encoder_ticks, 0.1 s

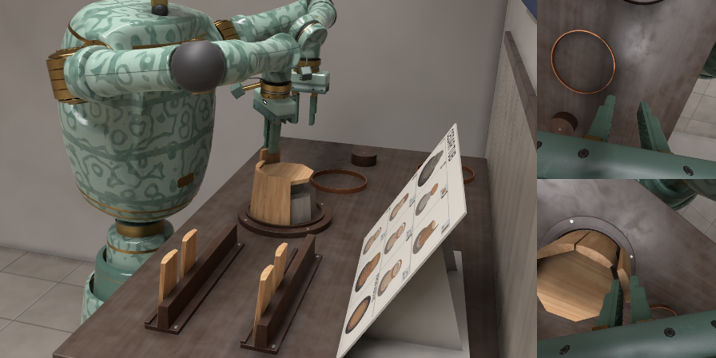R joints 111 7 -94 106 -105 97 9, 364 48 145, -9 5 -99, -86 50 11, 11. L joints 133 65 -114 141 134 -100 29, 338 247 157, -1 -1 -100, -96 -26 1, 30. Torso joints 262. Base. Camera 1056 -1100 586, -48 80 -36, 85 52 2
3315,2127,979,3257,850,3153,2145,11,3563,2787,748,3654,3571,910,2374,30,262,0,0,2048

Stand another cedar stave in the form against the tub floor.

3309,2129,973,3258,843,3146,2147,9,3562,2787,748,3654,3570,910,2374,30,262,0,0,2048
